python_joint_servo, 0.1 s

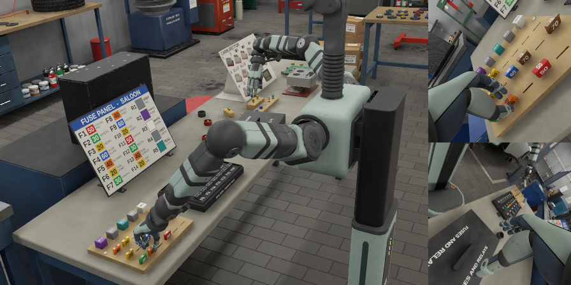R joints 123 40 11 45 4 -96 -125, 520 -425 196, 0 0 -100, -14 99 0, 81, tips 13 -10 103, 18 89 104, 3 90 105, -11 90 102. L joints 156 59 -26 105 -1 1 -61, 435 486 28, 0 0 -100, -100 -2 0, 20, tips 13 -23 105, 20 -56 106, 5 -56 105, -9 -34 55. Torso joints 721. Base. Camera -355 1321 920, 48 -75 -44, -86 -51 -6
right.servo_j([2.152, 0.698, 0.200, 0.782, 0.066, -1.672, -2.180])
right.gripper.move(0.081)
right.move_thumb(0.013, -0.010, 0.103)
right.move_index(0.018, 0.089, 0.104)
right.move_middle(0.003, 0.090, 0.105)
right.move_ring(-0.011, 0.090, 0.102)
left.servo_j([2.714, 1.021, -0.458, 1.835, -0.019, 0.021, -1.070])
left.gripper.move(0.020)
left.move_thumb(0.013, -0.023, 0.105)
left.move_index(0.020, -0.056, 0.106)
left.move_middle(0.005, -0.056, 0.105)
left.move_ring(-0.009, -0.034, 0.055)
torso.move(0.721)
base.move(0.000, 0.000, 0.000)

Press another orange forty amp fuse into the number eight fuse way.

right.servo_j([2.157, 0.699, 0.196, 0.789, 0.066, -1.669, -2.181])
left.servo_j([2.685, 1.037, -0.448, 1.829, -0.034, 0.038, -1.079])
left.gripper.move(0.021)
left.move_thumb(0.013, -0.022, 0.105)
